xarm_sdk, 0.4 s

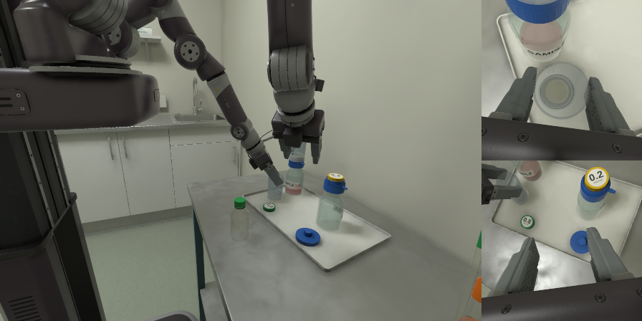R 457 -161 250, 45 38 -80, 64 -77 0, 58. L 531 70 82, 55 -20 -81, -34 -94 0, 58. Base. Camera 144 -584 406, 33 88 -33, 94 -35 1
right.set_servo_cartesian([456.7, -161.0, 250.1, -179.7, -36.5, 39.6])
right.set_gripper_position(526)
left.set_servo_cartesian([530.9, 70.4, 82.2, 179.9, -35.8, -19.6])
left.set_gripper_position(526)
base.move(0.0, 0.0, 0.0)

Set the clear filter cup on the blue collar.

right.set_servo_cartesian([456.8, -160.7, 249.8, -179.6, -36.4, 39.6])
left.set_servo_cartesian([530.6, 70.0, 86.7, 179.9, -35.8, -19.8])
left.set_gripper_position(436)
base.move(0.0, -0.1, 0.0)
